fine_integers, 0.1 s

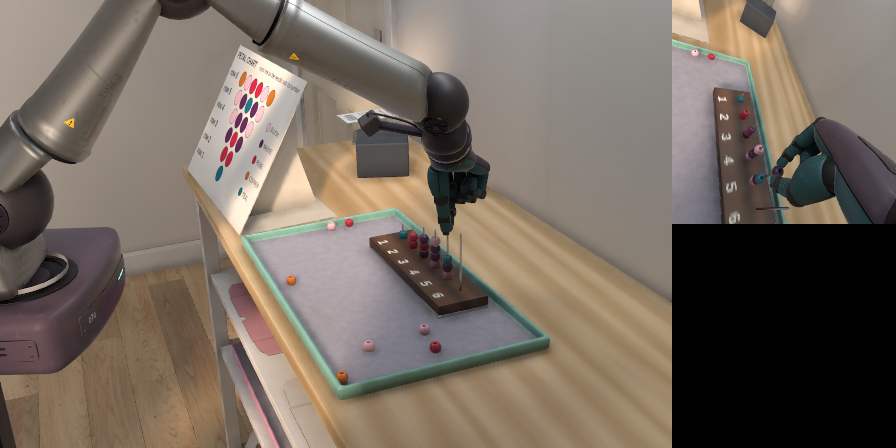R 613 210 120, 0 -1 -100, 31 95 -1, 3, tips 15 34 125, 16 59 126, 7 45 63, -10 43 56, -22 41 51. Camera 521 -921 598, -6 92 -39, 100 4 -5
61346,21039,11967,-5007,-31011,100,295,1518,3382,12459,1576,5887,12555,668,4467,6272,-1040,4313,5557,-2188,4145,5096

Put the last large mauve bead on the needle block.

61356,21026,11263,-5005,-31005,105,0,1612,4436,12163,1729,5002,12276,664,4473,6269,-1063,4349,5527,-2146,4140,5099
